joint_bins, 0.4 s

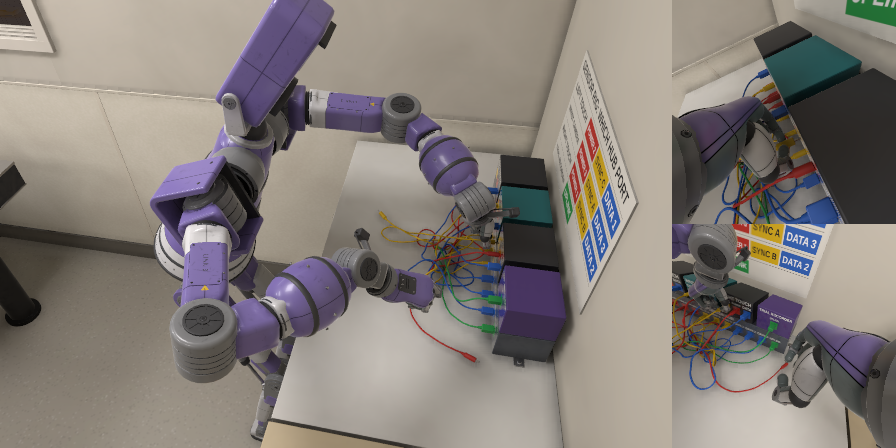R joints 131 75 -117 132 -120 45 -107, 447 -180 193, 2 34 -94, 100 6 5, 12, tips 17 28 107, 17 66 108, 7 43 74, -10 40 66. L joints 109 11 -102 65 67 -95 150, 612 93 110, 23 -13 -96, -1 -99 14, 0, tips 18 -35 106, 19 -56 108, 6 -46 62, -10 -44 56. Torso joints 471. Base. Camera 446 -852 1041, -17 70 -69, 98 20 -3

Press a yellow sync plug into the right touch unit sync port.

128 128 128 128 128 128 128 32 128 128 128 128 128 128 128 128 128 128 128 128 125 117 130 104 131 124 131 0 129 125 126 129 131 126 128 128 128 128 128 128 128 128 128 128
